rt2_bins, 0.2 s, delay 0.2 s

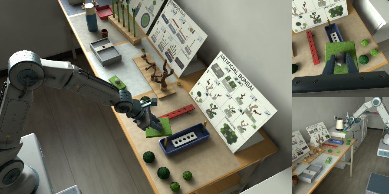R 658 -33 226, 58 -18 -79, -31 -95 -1, 27. Base. Camera 315 -607 1214, 29 57 -77, 90 -44 1

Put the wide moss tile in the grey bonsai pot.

0 128 128 128 128 128 128 214 89 126 154
